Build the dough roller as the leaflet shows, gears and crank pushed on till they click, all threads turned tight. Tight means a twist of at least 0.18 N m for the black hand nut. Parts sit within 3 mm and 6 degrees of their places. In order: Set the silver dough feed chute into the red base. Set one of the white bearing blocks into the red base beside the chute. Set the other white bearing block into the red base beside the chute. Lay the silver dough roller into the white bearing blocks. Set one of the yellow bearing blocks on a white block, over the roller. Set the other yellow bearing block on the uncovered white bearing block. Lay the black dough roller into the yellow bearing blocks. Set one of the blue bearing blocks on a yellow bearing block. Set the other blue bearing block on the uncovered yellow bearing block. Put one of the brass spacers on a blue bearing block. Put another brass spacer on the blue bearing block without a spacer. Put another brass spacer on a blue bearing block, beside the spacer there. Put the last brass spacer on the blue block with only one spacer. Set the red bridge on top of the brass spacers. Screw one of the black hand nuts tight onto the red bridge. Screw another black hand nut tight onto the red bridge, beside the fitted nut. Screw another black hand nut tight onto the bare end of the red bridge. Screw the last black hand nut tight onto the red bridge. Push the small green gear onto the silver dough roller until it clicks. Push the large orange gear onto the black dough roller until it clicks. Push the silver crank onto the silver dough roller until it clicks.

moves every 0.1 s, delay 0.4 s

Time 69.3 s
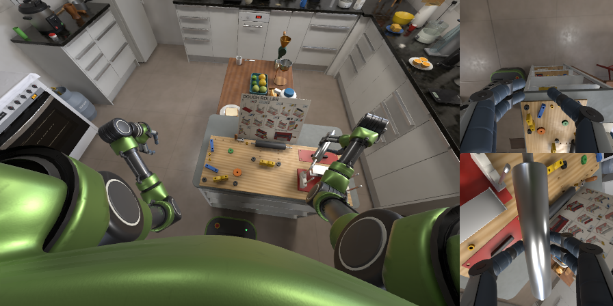C563 R625677350461585536435447555035t500475644i512526646m488526646e584643274 L402667345500600500527500596035t500526645i512474646m488474646e436655264 E508562

R514497479508522504500
R513498480507522504500
R511498480506522504500
R510498480506523504500
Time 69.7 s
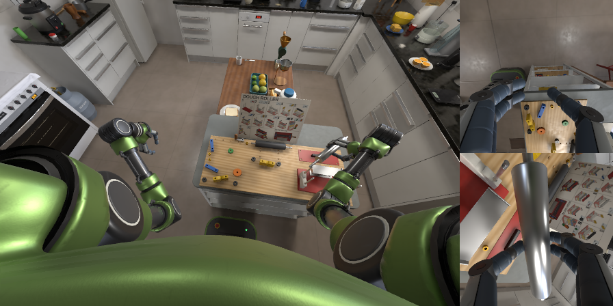C563 R632676344469580552454440565035t500475644i512526646m488526646e584646268 L402667345500600500527500596035t500526645i512474646m488474646e436655264 E508562

R508499479506523504500
R506500479507523503500
R505500479508522502500
R503501478508522501500
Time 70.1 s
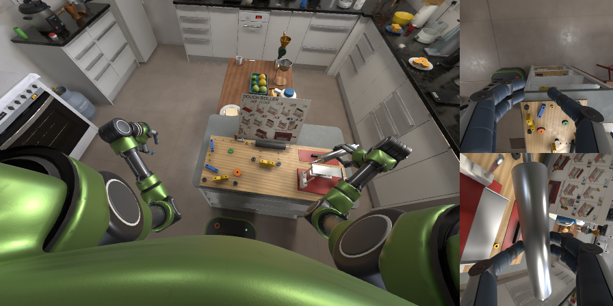C563 R637675338481573565475432569035t500475644i512526646m488526646e582649260 L402667345500600500527500596035t500526645i512474646m488474646e436655265 E508562

R500502475508521501500
R496504470507520501500
R489508461505514501500t500532486
R482512456
